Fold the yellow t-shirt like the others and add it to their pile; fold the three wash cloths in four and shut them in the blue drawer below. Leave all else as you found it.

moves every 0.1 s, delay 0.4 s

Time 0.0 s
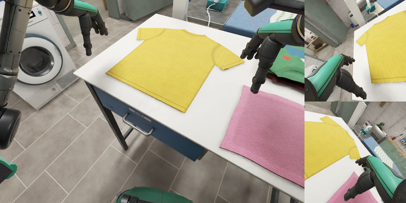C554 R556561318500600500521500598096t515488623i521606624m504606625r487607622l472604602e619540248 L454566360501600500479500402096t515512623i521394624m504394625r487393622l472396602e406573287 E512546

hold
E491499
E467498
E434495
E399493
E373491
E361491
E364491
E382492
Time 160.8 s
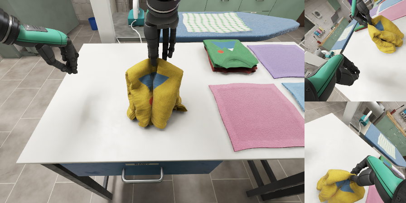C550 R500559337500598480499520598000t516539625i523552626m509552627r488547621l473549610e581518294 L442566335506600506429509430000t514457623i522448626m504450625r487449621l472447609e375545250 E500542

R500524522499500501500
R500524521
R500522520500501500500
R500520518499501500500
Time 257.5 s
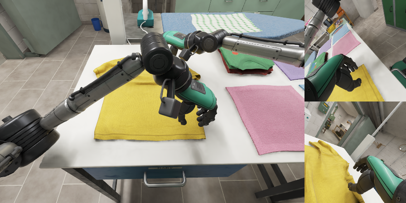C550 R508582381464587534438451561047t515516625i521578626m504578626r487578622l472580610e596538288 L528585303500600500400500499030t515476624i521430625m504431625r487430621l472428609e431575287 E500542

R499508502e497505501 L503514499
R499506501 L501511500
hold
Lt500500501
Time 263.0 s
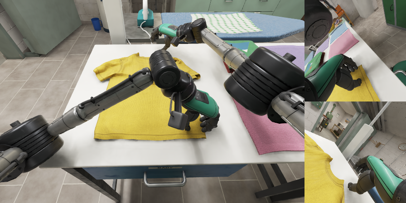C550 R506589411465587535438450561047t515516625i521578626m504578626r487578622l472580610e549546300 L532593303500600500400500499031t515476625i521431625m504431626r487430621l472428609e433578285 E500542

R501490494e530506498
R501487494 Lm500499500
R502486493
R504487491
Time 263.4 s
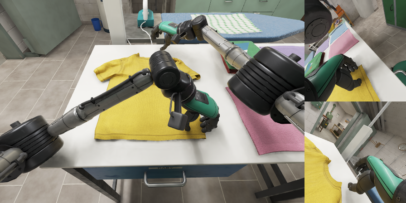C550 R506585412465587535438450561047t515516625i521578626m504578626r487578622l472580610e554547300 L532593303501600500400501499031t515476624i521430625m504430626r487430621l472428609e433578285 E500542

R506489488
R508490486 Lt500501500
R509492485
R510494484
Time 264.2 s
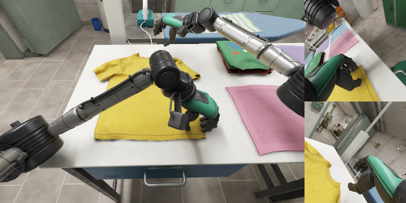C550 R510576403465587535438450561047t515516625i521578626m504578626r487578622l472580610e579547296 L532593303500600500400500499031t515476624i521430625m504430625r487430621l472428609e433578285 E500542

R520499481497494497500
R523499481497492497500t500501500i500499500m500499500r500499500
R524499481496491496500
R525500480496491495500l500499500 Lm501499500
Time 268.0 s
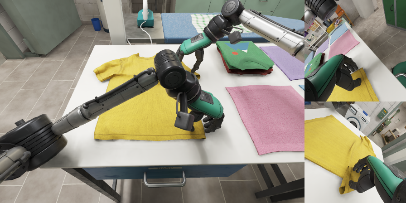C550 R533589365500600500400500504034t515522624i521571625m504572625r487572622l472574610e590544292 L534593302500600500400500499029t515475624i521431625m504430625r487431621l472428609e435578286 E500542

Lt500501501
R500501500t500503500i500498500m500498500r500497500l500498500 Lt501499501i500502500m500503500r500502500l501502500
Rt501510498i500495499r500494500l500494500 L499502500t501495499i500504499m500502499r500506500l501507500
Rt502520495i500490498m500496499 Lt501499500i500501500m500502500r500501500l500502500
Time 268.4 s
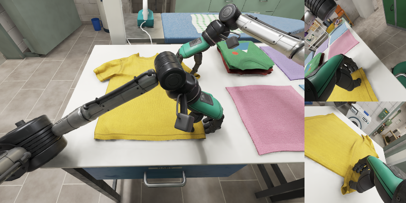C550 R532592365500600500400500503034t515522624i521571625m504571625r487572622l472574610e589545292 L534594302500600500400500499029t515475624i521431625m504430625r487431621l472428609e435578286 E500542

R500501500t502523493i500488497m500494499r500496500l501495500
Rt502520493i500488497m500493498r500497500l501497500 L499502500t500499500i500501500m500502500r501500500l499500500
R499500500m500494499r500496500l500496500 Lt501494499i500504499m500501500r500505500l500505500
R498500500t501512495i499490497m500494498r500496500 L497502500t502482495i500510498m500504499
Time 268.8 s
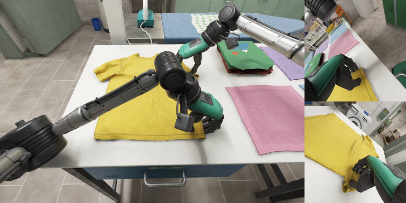C550 R532593365500600500400500503025t516528623i521567625m504569625r487568622l472570610e589545292 L534594302500600500400500499025t515473624i521434625m504432625r487434622l473432609e435578286 E500542

R497500500m500495499r500496500l500497500 L496502500t504470488i499516495m500508497r500504500
R496501500t502516493i499487496m500494499l500497500 L496501500t504468485i499517493m500510496r500503500l500503500
R496500500t502519491i500485495m501493498r500497500 L496500500t503478489i499514494m500508497r500503500l500503500
R496500500t502521490i500483494m501493498l500498500 L496500500
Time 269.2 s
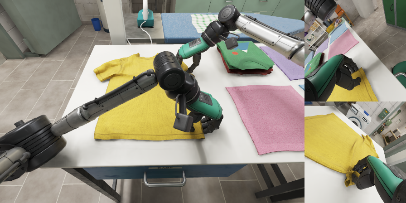C550 R532593365500600500400500503003t517543619i521561624m504563624r487563622l472565610e589545292 L534594303500600500400500499020t515470623i521436625m504434625r488436622l472434609e435578286 E500542

R496501500t503523488i500482493m501492497r500497500l500498500 L495500500t503480490i500517494m501505499r500503500l500503500
R497501500t503524488i499481493m500491497l500497500 L494500500t503479489i500519493m501506499r500503500l500503500
R498501500t502524487i498480492r500498500 L494500500
Rt502525487m500491497r500498500 L496501500t503478488i499521492m500508497r500503500l501503500
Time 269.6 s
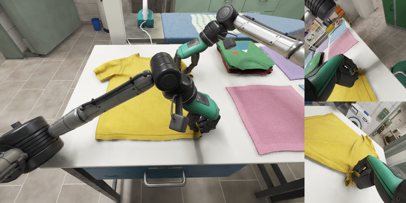C550 R530593365500600500400500503002t517544620i521561624m504561624r487559622l472561610e588545292 L532594302500600500400500499000t516454619i520440624m504441622r487440622l472438609e433578285 E500542

R499501500t503525486i499479491m500490496r500497500l500498500 L497501500t503477487
L497501500r500502500
Rt504526486i501478492 Li500522491m500508497l500501500
Lt504476487r500501500
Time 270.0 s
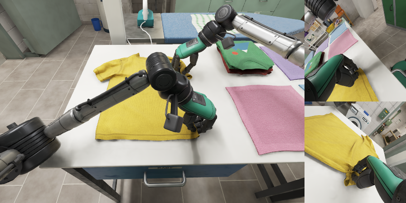C550 R529593365500600500400500503001t517544620i520561625m504560624r487557622l472558610e588545293 L530594302500600500400500499000t516454620i520440625m505442624r487443622l472441609e431578284 E500542

Ri500478491m501490496 Ll500501500
Rt503527485i499477491m501489496r500498499l501498500 Lr500501500
Rt503528485 Lm501508497l500501500
Rr500498500 Lt505475486r500501500
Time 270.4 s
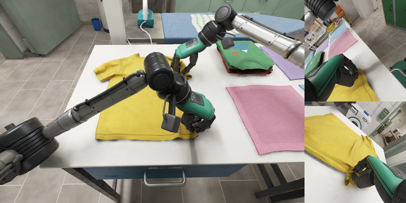C550 R529593365500600500400500503001t517544621i520560625m503559624r487555622l472557610e588545293 L529594302500600500400500499000t515454620i516440625m504443624r487445622l473443609e430579284 E500542

Rt504529484i501477490m501489496r500498500l500499500 Li504523491
R500501500i501476490r500498500
R500498501m501489495l500499500 L500500500m501509496r500501500l500501500
R499495501500501500500m501489495r500498500 L499498500500500499500
R498491501500502500500t504530483 L498495500500500497500
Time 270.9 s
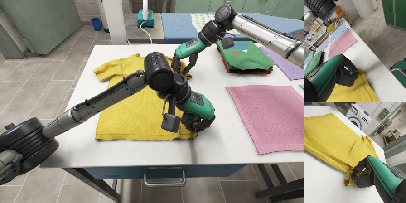C550 R529593365500600500400500503000t516544622i519560626m504558625r487554622l473555610e588545293 L529594302500600500400500499000t515454620i516440625m504443624r487446622l473445609e430578284 E500542

R497487501500504500500 L497492500501500496500
R496484502500504500500l500499500 L497491500501500496500
R495484503500505500500i500476489m500488495 L496491500500500496500
R492485504500506500500 L495492500500500496500i504523490
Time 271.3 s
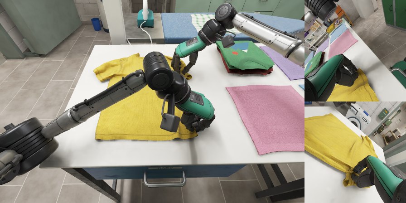C550 R529591365500600500400500504000t517544622i519560626m504558625r487552622l473554610e588544292 L529593302501600500400501499000t515454620i516440625m504443624r487447622l472446609e430578284 E500542

R488485505501508500500r501499499 L493493500500500495500
R483484507501509500500t502531483i497476489 L491492499500500494500t505474486
R480484508500510500500r500499500e491487506 L490493499500500494500
R479485509500511500500m501488494r500499500e489488507 L490493499500500494500r500501500
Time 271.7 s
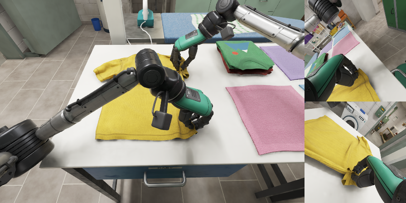C550 R527585366500600499401500510000t518544622i522559626m504557626r487552622l473553610e588542293 L528590302507600500400507499000t515454620i516440625m504443624r487447622l472446609e427579283 E500542

R480487509500511500500i496475489r500498500l500499500 L490494500500500495500
R484491507501508500500 L493495499500500496500i504524490
R490493505501505500500m500487494 L496497499
R496496503t503531482 L498499499499500499500m501510496l500501500
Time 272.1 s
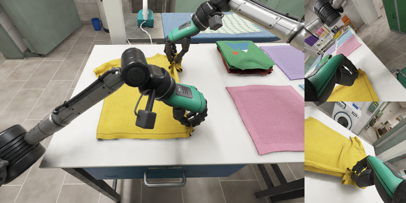C550 R520579369500600500403500523000t518544622i524559626m504558626r487551622l473553610e586539294 L524587302515599501401515499000t515453620i516440625m504443624r487447622l472446609e423580280 E500542

R499498501500501500500 Li501525490
Lt503474485
L501500498m500510495r500501500
Lt502473484r500502500l500501500
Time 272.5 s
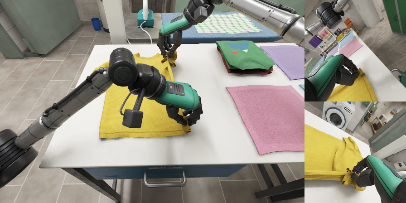C550 R514575371500600500406500533000t517544622i521558626m504556626r488550622l473552610e582536296 L522585303520598501402520499000t517453621i519439626m504443625r487448622l472446609e419581278 E500542

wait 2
Lm501510495
R500501498501499500500 L499501498500501499500
R499503495501498500500 L497501498500501497500
R498506492500496500500 L494501498500500496500
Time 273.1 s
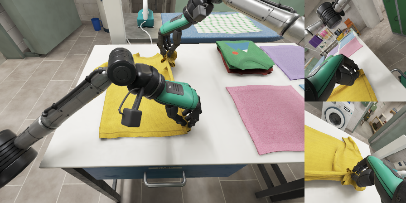C550 R514575371500600499406500534000t517544622i521558626m504556626r488550622l473552610e582536296 L522585303521598500402521499000t519454621i523441626m504444625r487449622l472447609e419581278 E500542

R497508490500494500500 L491501498500500495500
R496510489500494500500 L489502499500500494500
R496511490500494500500 L490502499500500494500
R496511492500494500500 L490502500500500495500
R496511495500494500500i499475489 L490504500500500495500
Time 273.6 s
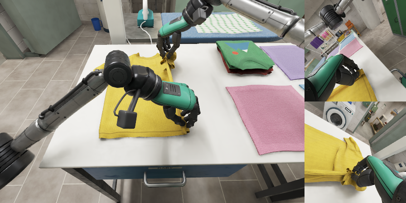C550 R513577370500600500405500531000t517544622i521559626m504556626r488550622l473552610e583537296 L520585302524597500403524499000t519454621i524441626m505444625r487449622l472448609e416582275 E500542

R496513496500494500500 L490505500500500495500
R496515496500494500500 L490507500500500495500
R497514497500494500500l500499500 L490507499500500495500
R497512497500494500500 L491508499500500495500
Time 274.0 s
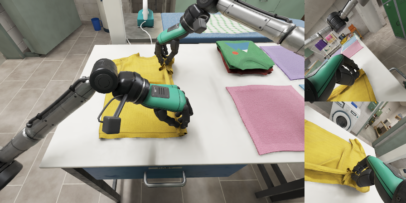C550 R512581366500600500403500523000t517544622i521559626m504556626r488550622l473552610e583539295 L516586302532595500405532499000t519454621i524441626m505445625r487449622l472448609e411584270 E500542

R498509498500496500500 L493506500
R498506499500497500500m501489494 L496504500500500498500
hold
hold
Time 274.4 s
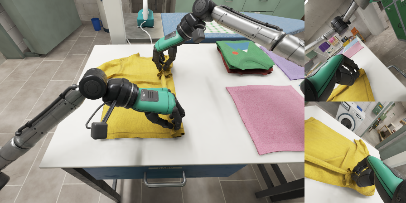C550 R510587364500600500401500514000t517544622i520559626m504556626r488550622l472552610e582542296 L513588302539592500408539499000t519454621i524441626m505445624r487449622l472448609e406585263 E500542

L500500500
hold
hold
hold
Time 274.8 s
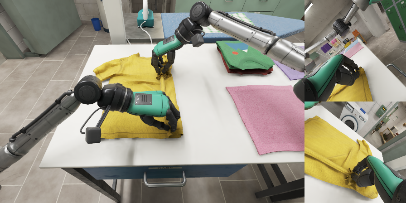C550 R509589364500600500400500509000t517544622i520559626m504555625r488550622l472551610e580544296 L511590302542591500409542499000t519454621i524441626m505445624r487449622l472448609e404586260 E500542

R499501500t503529484i500476490m500490495l500501500 L498500500t501475486i496523490m500508496r500499500l500499500
R497501499t501517493i500484494m500494497r500503500l500504500 L496501500t499487494i497515494m500504498r500496500l500496500
R494501499t499495500i501499498m500504499r500508500l499509500 L494501499t497508502i498501498m499494500r500490500l500489500
R492501500t499492502i502498499m500502500l500507500 L493501499t497511503i500501499m499496501r500492500l500494500
R490501500t498485502i501504499m500507500r500508500l500507500e494497503 L491500499t496519503i499495499m499491501r500492499l500492500
R488500500t498490502i501503500m500503501l501505500e493496503 L489500500t498511502i500497500m500497500r500497500l500497500
R486499500t499489501i500508500m500507500r500509500l501507500 L487500500t499509501i500493500m500493500r500493500l500492500
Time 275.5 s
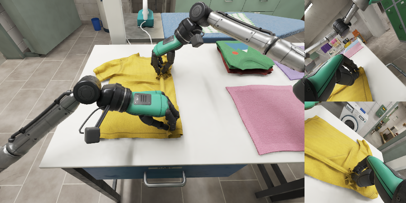C550 R509590364500600500400500510000t516544622i519559627m504555626r488550622l473552610e580544296 L510590302542591501409542499000t518454621i521440626m505445624r487448622l472446609e404586260 E500542

R484498500t500498500i500502500m500502500r500504500l500504500 L485499500t500502500i500498500m500498500r500496500l500496500
R485499499t501496500i500506500m500506500r500507500l500508500 L484500499t501506500i500493500m500493500r500492500l500492500
R488498500t501500500i500501500m500501500r500502500l500503500 L485499500t501501500i500498500m500498500r500498500l500498500
R491495500500501500500t500495500i500506500m500506500r500506500l500507500 L485495500500499501500t500505500i500494500m500495500r500495500l500495500
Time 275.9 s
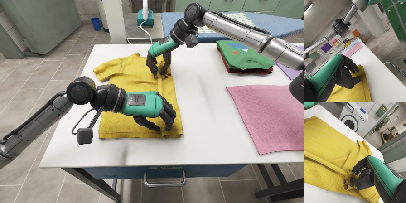C550 R505590364500600500400500510014t515532624i521561625m504561625r488560622l472562610e578543297 L506590302542591501409542499017t515470624i521438625m504437625r487438621l472436609e401585257 E500542

R494489500t500499500i500501500m500501500r500501500l500501500 L484489500500499502500t500502500i500498500m500498500r500498500l500498500
R495482499500502500500t500494500i500506500m500506500r500506500l500506500 L484481501500498503500t500505500i500495500m500495500r500495500l500495500
R495476498500503500500t500499500i500501500m500501500r500501500l500501500 L484476501500496504500t500502500i500498500m500498500r500498500l500498500
R496474499500504500500t500495500i500505500m500505500r500505500l500505499 L485473501499496504500t500504500i500497500m500497500r500497500l500497500
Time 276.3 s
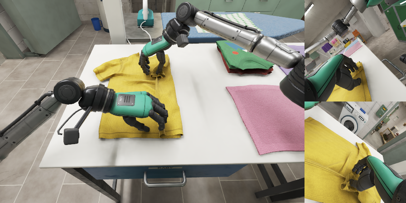C550 R499590364500600500400500510025t515527625i521566625m504567626r488567622l473569610e574543298 L500590302542591501409542499028t515475624i521432625m504432625r487431622l472429609e397583254 E500542

R497475499500503500500t500499500i500501500m500501500r500501500l500501499 L486474501499496504500
R498480499500502500500t500495500i500504500m500504500r500504500l500504500 L490479502500497503500t500503500i500497500m500497500r500497500l500497500
R498485499500502500500e501490500 L493485501500498502500t500502500
R499492500 L497492500
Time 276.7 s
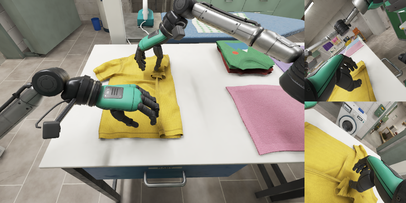C550 R497583364500600500401500513033t515523625i521571625m504571626r487572622l473574610e573540299 L493583303539592502408539496036t515478624i521428625m504427625r487427622l472425609e392578254 E500542

L499497500500499501500
hold
L500500500
hold
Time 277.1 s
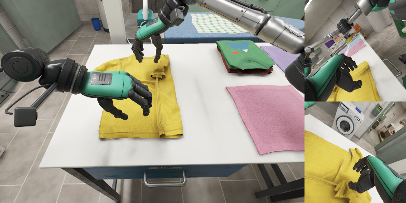C550 R496575363500600500401500516041t515519625i521575626m504575626r487575622l472578609e573536299 L489575303535594503407535492042t515481624i521425625m504425625r487424622l472422609e389574256 E500542

hold
R501505500500501500500
R503510500500503500500
R505518501500506500500
R506523502500508501500
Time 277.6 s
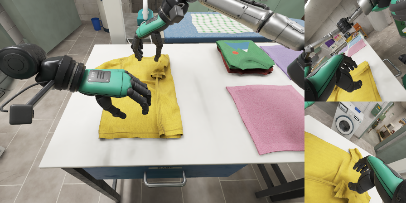C550 R495574363500600500401500517043t515518625i521575626m504575626r487576622l473578609e573535299 L488574303534594503406534491043t515482624i521424625m504424625r487424622l472422609e389573256 E500542

R507526502500508500500
R507525501500508500500
R506520501500506500500
R505515501500504500500t500504500i500497500m500497500r500497500l500498500
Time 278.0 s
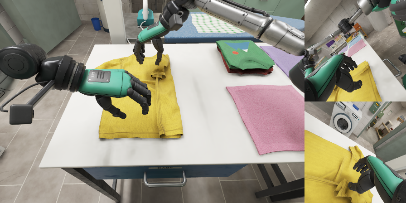C550 R497579364500600500403500523043t515518625i521575626m504575626r487576622l473578609e575537298 L488574303534594503406534491043t515482624i521424625m504424625r487424622l472422609e389573256 E500542

R504507501500503500500t501508499m500498500r500493500l500493500
R503503500t500504500m500497500r500498500l500499500
Rt500502500i500499500r500495500l500496500e502497499
R501500499t501512498i500493499m500495499r500495500l500495500
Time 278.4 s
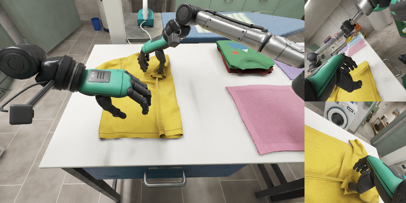C550 R500589365500600500405500533041t515518625i521575626m504575626r487575622l473578609e579542297 L488574303534594503406534491043t515482624i521424625m504424625r487424622l472422609e389573256 E500542

R501499499t500502500i500497500m500497500r500498500l500499500
Rt500506498i500496499m500497499r500497500l500496500
Rt499496500i500500501m500499500r500501500l500500499
Rt499500500i500498500m500497500r500497500l500498500
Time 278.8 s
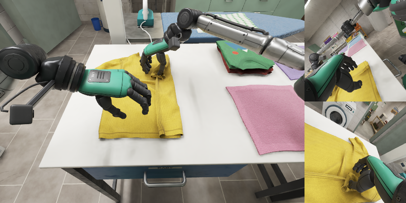C550 R500590365500600500406500534033t515523625i521572625m504572626r487570622l472573610e579542297 L488574303534594503406534491043t515482624i521424625m504424625r487424622l472422609e389573256 E500542

Ri499500500m501500500r500497500l500497500
R501500500t501514497i499493498m500497499r500496500l500496500
Rt500501501i500498500m500498500r500499500l500498500
Rt501508498i500495499m500497499r500497500l500497500
Rt501515495i500491498m500494499r500496500l500496500
